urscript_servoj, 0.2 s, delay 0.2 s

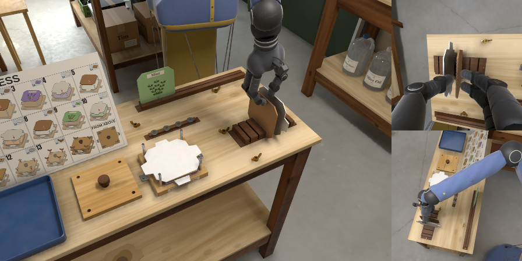R joints 124 9 -129 85 -49 41 -114, 849 57 1014, -5 16 -99, 24 -96 -16, 17, tips 0 -21 177, 15 18 178, -15 19 178. Torso joints 602. Base. Camera 1572 -300 1626, -70 14 -70, 20 98 0
servoj([2.1704, 0.1578, -2.2574, 1.4874, -0.8581, 0.7087, -1.9852])
rq_move(227)
set_thumb([0.000, -0.021, 0.177])
set_index([0.015, 0.018, 0.178])
set_middle([-0.015, 0.019, 0.178])
set_torso([0.602])
set_base([0.000, 0.000, 0.0000])

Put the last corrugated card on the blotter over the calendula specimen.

servoj([2.1545, 0.1635, -2.2608, 1.4951, -0.8497, 0.6872, -1.9843])
rq_move(244)
set_thumb([0.000, -0.014, 0.175])
set_index([0.015, 0.013, 0.177])
set_middle([-0.015, 0.014, 0.177])
